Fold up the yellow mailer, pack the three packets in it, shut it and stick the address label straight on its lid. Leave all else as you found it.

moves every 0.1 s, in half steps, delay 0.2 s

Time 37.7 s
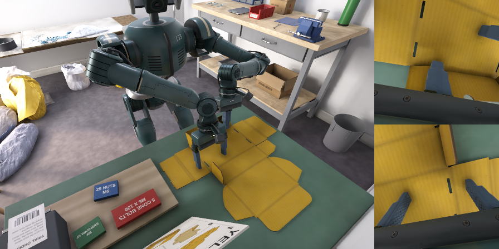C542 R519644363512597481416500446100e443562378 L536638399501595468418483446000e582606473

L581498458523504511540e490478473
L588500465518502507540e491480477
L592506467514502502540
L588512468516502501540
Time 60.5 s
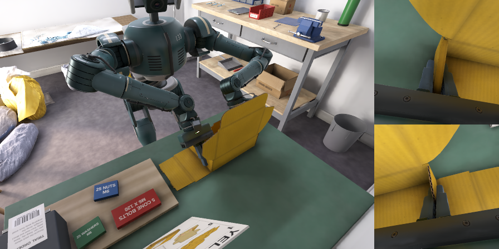C542 R515642357536574443415500447002e431565374 L556642385534578447417500445012e584600474

hold
L502522496495500496503
L501508494
L501496494
L501486494494500495486
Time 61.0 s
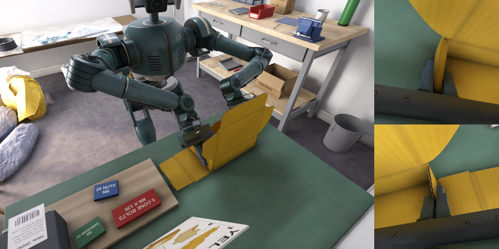C542 R515642357536574443415500447002e431565374 L556642385535578448417500445014e584600474

L500486497
hold
L498498497497502500500
hold
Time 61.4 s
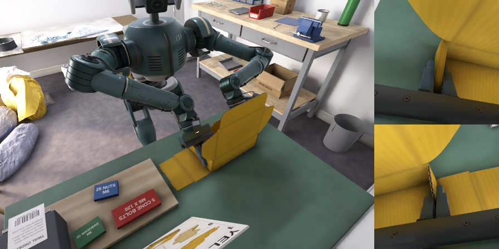C542 R515642357537574443415501447002e430564374 L556640385536576446417501444010e584599474

L498500497
L496504498
L496510498
L498518497
L498524497
L499532498
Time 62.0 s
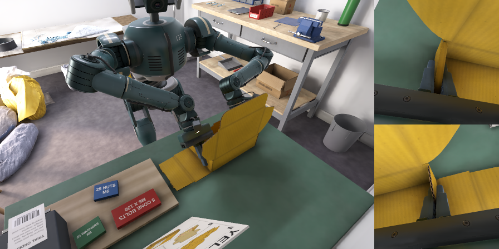C542 R515642357536574443415500447002e431564374 L556640385536576446417500445009e584600474

L499542498
L497550500
L497550500
L497550500
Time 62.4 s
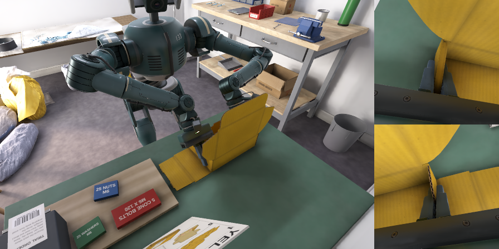C542 R515642357536574443415500447002e431564374 L556640385537575445417500445010e584600474

hold
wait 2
L497534500504502502510
L497518500504502502505
L497502500500502500500
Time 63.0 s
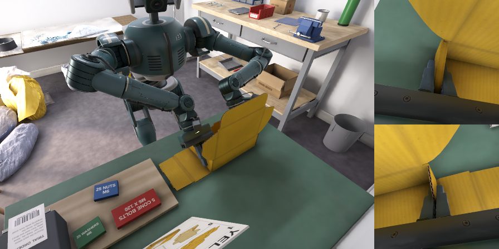C542 R515642357536574443415500447002e431565374 L556641385537575445417500444009e584600474

L499488496496500498481
L500488497
hold
hold
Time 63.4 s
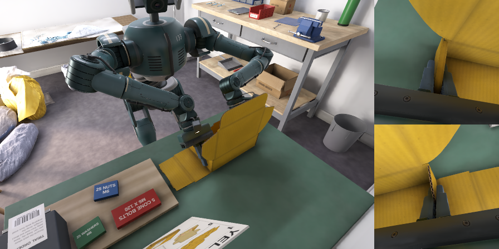C542 R515642357536574443415501447002e430564374 L556640385536576446416500445010e584600474

hold
L498500497
L499504498
L499510498
L499518498
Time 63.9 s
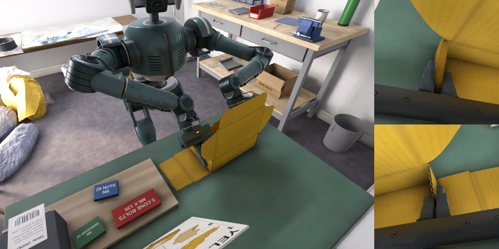C542 R515642357536574443415501447002e430564374 L556640385536576446417501445009e584599474

L499524498
L499530498
L499538498
L499546498
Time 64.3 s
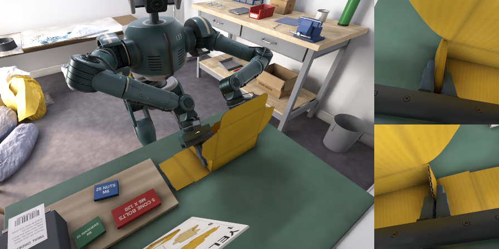C542 R515642357536574443415500447002e431564374 L556641385536576446417500445009e584600474

L499548498
hold
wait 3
R502510499500500500520 L497528500
L500510500
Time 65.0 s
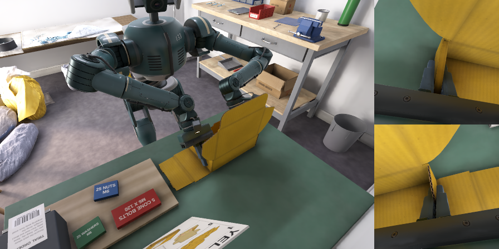C542 R515642357536574443415500447002e431565374 L556641385536575445417500445009e584600474

L510506507
R498500501500498500515 L519506513
R494466502508498504500 L519506513
R491428502519498509530 L510506507
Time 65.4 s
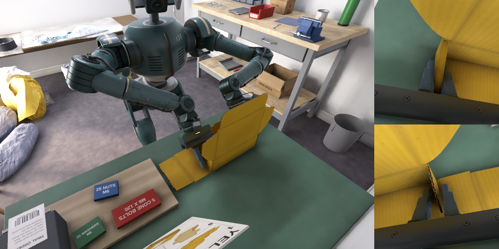C542 R515642357536574443415500447022e431565374 L556641385536575445417499445009e585600475

R483414500528498514500
R469428498533498518500
R447462489536498518500
R429496481540498520500
